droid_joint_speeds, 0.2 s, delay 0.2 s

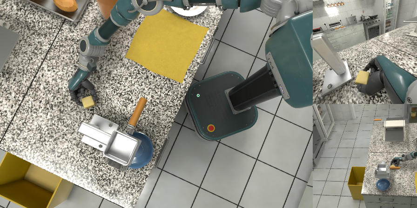R joints 73 31 -135 44 -137 -33 -65, 680 -174 936, -1 73 -68, 100 1 0, 26, tips 15 16 124, 15 70 125, 6 44 70, -10 40 62, -21 40 56. Torso joints 884. Camera 481 68 2055, -5 -12 -99, -94 35 0

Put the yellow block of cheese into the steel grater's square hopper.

[0.53, 0.37, 0.12, 1.01, -0.01, 0.76, -0.35, 0.89, 0.000, 0.000, 0.000, 0.000, 0.000, 0.000, 0.000, 0.000, -0.007, 0.000, 0.002, -0.006, -0.001, 0.003, -0.005, 0.000]
